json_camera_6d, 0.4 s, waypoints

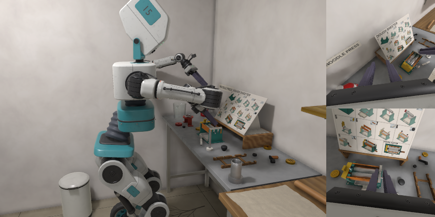R 293 80 1368, 65 68 34, 25 24 -94, 18. L 289 -166 1647, 66 75 -10, -39 23 -89, 40. Base. Camera 536, -1 -97 -24
{"right": {"position": [0.293, 0.080, 1.368], "rotation": [0.720, -0.694, 0.013, 0.247, 0.238, -0.939], "gripper": 0.018}, "left": {"position": [0.289, -0.166, 1.647], "rotation": [0.645, -0.626, -0.439, -0.389, 0.226, -0.893], "gripper": 0.040}, "base": [0.000, 0.000, 0.000]}

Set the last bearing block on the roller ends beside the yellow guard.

{"right": {"position": [0.233, 0.094, 1.350], "rotation": [0.781, -0.618, -0.089, 0.086, 0.248, -0.965], "gripper": 0.059}, "left": {"position": [0.289, -0.166, 1.647], "rotation": [0.645, -0.626, -0.439, -0.389, 0.226, -0.893], "gripper": 0.040}, "base": [0.000, 0.000, 0.000]}
